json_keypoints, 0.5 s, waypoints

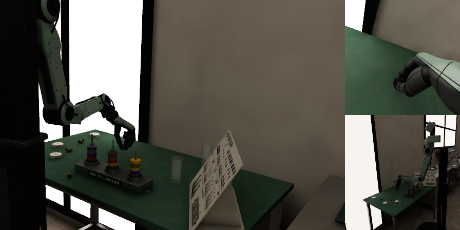R 621 -94 74, 0 0 -100, 64 -77 0, 4, tips 19 41 148, 31 63 150, 8 65 150, -14 51 68. Base. Camera -1039 -815 660, 94 27 -23, 29 -96 5
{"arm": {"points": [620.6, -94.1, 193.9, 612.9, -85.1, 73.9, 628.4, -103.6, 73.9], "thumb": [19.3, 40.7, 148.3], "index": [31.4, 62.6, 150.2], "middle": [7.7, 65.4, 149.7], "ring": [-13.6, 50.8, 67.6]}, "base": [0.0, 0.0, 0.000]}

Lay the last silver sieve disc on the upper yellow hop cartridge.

{"arm": {"points": [607.8, -101.7, 217.3, 601.0, -94.6, 97.3, 614.6, -109.2, 97.3], "thumb": [20.5, 51.2, 145.3], "index": [29.8, 57.0, 148.2], "middle": [7.2, 60.3, 147.6], "ring": [-13.6, 52.3, 67.2]}}
